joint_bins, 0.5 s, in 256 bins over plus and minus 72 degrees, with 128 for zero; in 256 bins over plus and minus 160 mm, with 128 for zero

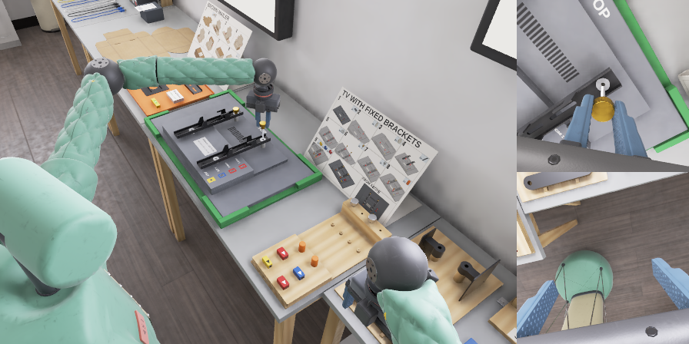R joints 103 68 -79 134 -70 103 -112, 519 -293 289, 0 0 -100, 0 -100 0, 110. L joints 106 63 -107 92 97 -87 70, 804 508 144, 0 0 -100, 67 -75 0, 23. Torso joints 574. Camera 161 -462 1019, 39 61 -69, 84 -54 0

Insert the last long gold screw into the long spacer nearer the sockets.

128 128 128 128 128 128 128 255 126 128 128 128 127 130 128 33 128
